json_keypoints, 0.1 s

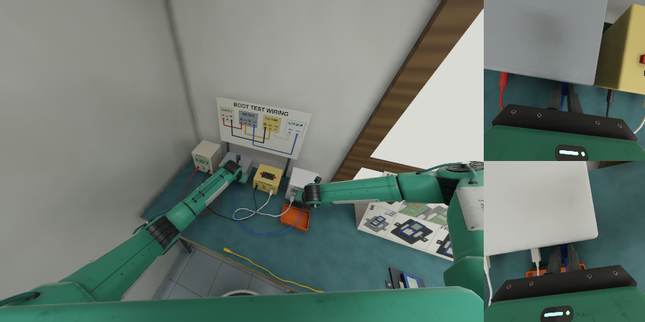R 560 -337 44, 38 -18 -91, -41 -91 1, 13. L 704 -10 43, 37 -16 -92, -41 -91 0, 13. Base. Camera 128 -2 777, 71 -2 -70, -3 -100 0
{"right": {"points": [514.4, -316.1, 152.9, 566.3, -322.1, 43.5, 552.8, -352.4, 43.9]}, "left": {"points": [659.8, 9.6, 152.5, 697.2, -25.0, 42.6, 710.5, 5.0, 42.6]}, "base": [0.0, 0.0, 0.000]}

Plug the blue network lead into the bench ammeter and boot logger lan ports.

{"right": {"points": [523.2, -318.9, 150.2, 574.6, -330.8, 41.9, 566.6, -349.1, 42.0]}, "left": {"points": [668.7, 6.3, 150.4, 710.9, -23.6, 41.6, 719.2, -4.9, 41.6]}, "base": [0.2, -0.1, 0.000]}
